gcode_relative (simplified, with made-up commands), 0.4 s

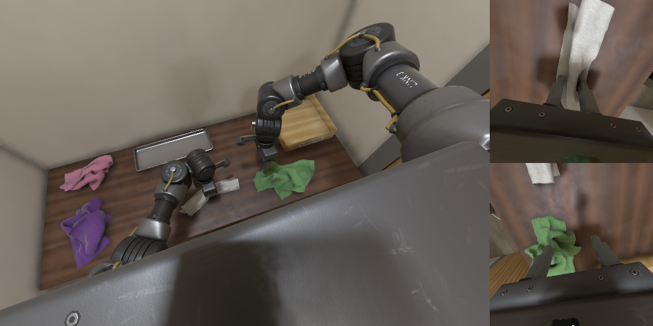R 456 -218 101, 0 1 -100, 100 -1 0, 70. L 435 4 30, 0 0 -100, -100 1 0, 27. Base. Camera 110 -22 820, 43 -16 -89, -34 -94 0

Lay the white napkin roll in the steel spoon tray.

T2 G91 G1 X-0.8 Y0.2 Z0.5 A0.0 B0.0 C-0.2 S39.7
